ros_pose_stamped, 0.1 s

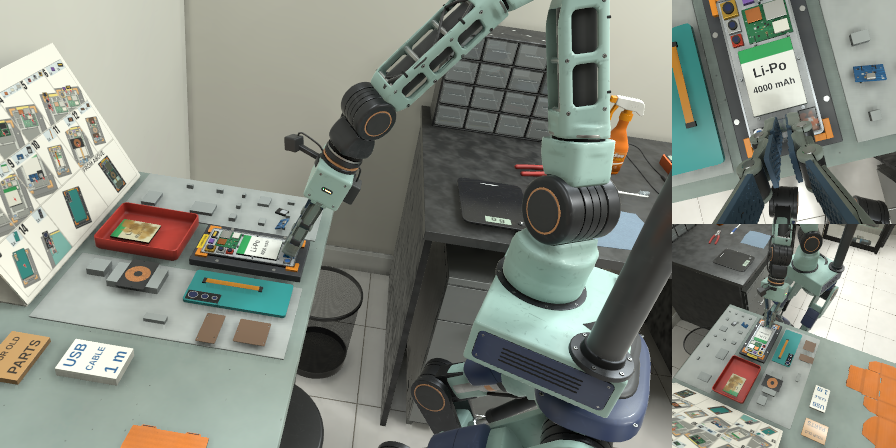R 437 129 862, 32 12 -94, 35 -94 0, 8. Base. Camera 52 847 1444, 33 -77 -55, -88 -46 11
pose: {position: {x: 0.4370, y: 0.1290, z: 0.8624}, orientation: {x: -0.969, y: -0.176, z: -0.172, w: 0.030}}
gripper: {position: 0.0081}
base: {forward: 0.0000, left: 0.0000, turn_left: 0.000}

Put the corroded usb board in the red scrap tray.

pose: {position: {x: 0.4370, y: 0.1290, z: 0.8644}, orientation: {x: -0.969, y: -0.176, z: -0.172, w: 0.030}}
gripper: {position: 0.0054}
base: {forward: -0.0002, left: 0.0000, turn_left: 0.000}
